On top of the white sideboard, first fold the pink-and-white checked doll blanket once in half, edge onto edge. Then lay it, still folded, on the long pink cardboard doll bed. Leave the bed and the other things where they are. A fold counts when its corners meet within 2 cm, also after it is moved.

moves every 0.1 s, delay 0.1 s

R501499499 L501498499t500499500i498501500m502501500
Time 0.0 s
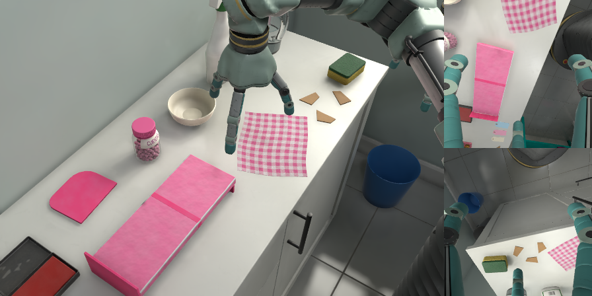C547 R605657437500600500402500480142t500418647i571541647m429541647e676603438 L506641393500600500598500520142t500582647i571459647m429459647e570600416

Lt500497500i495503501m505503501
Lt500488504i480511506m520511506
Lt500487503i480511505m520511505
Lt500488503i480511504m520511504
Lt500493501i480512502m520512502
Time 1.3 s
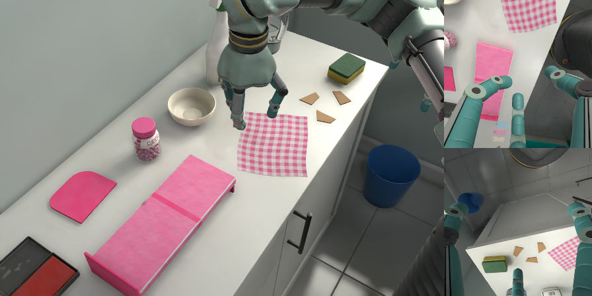C547 R605657437500600500402500480142t500418647i571541647m429541647e675604438 L506641393500600500598500520034t500547647i512493648m488493648e569600416

hold
Li497502499
Li498501499
L502498499
L503497498
hold
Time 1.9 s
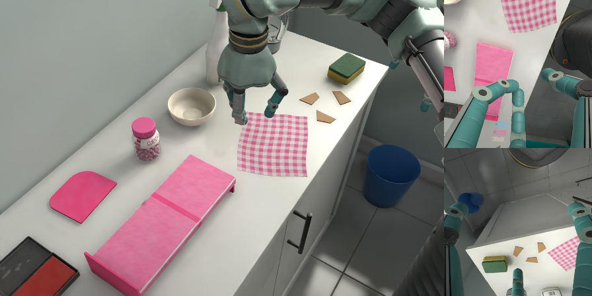C547 R605657437500600500402500480142t500418647i571541647m429541647e675604438 L506641393500600500598500520024t500545646i507497646m493496646e570600416

hold
hold
hold
Le502498500
Le504487497
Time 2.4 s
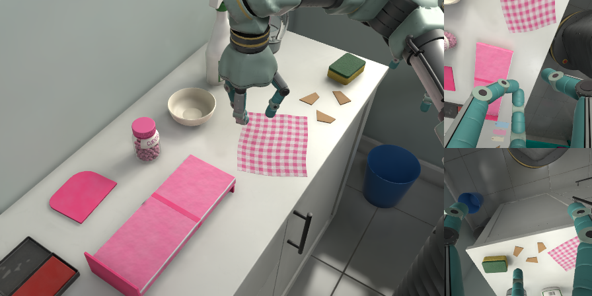C547 R605657437500600500402500480142t500418647i571541647m429541647e675604438 L506641393500600500598500520024t500545646i507497646m493496646e570599416

Le508476494
Le509469491
Le510466489
Le509465487
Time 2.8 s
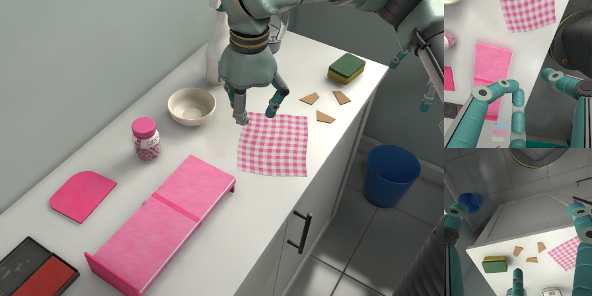C547 R605657437500600500402500480142t500418647i571541647m429541647e675604438 L506641393501600500598500520024t500545646i507497646m493496646e573590413

L502499501500501501500e508465485
L505503509500508501500e510476490
L509508519500517500500e514489497
L515514532499529500500e518502505
